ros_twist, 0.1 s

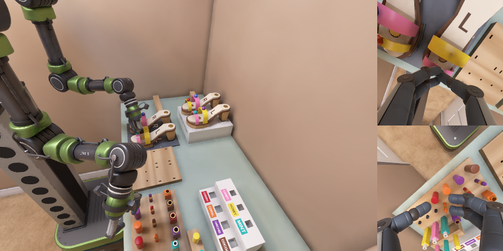R 302 -473 948, 0 1 -100, 58 81 0, 28, tips 0 -24 129, 12 22 130, -12 22 131. L 365 -13 913, 0 0 -100, 40 -91 0, 0, tips 0 5 142, 12 -6 144, -12 -6 144. Base. Camera 389 -747 1539, 25 72 -64, 96 -29 5

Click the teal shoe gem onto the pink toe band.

right_twist: {linear: {x: 0.000, y: 0.000, z: 0.000}, angular: {x: 0.00, y: 0.00, z: 0.00}}
right_gripper: {position: 0.028}
right_thumb: {thumb_x: 0.000, thumb_y: 0.000, thumb_z: 0.000}
right_index: {index_x: 0.000, index_y: 0.000, index_z: 0.000}
right_middle: {middle_x: 0.000, middle_y: 0.000, middle_z: 0.000}
left_twist: {linear: {x: -0.007, y: -0.001, z: -0.019}, angular: {x: 0.00, y: 0.00, z: 0.00}}
left_gripper: {position: 0.008}
left_thumb: {thumb_x: 0.000, thumb_y: 0.000, thumb_z: 0.000}
left_index: {index_x: 0.000, index_y: 0.000, index_z: 0.000}
left_middle: {middle_x: 0.000, middle_y: 0.000, middle_z: 0.000}
cmd_vel: {linear: {x: 0.000, y: 0.000}, angular: {z: 0.00}}
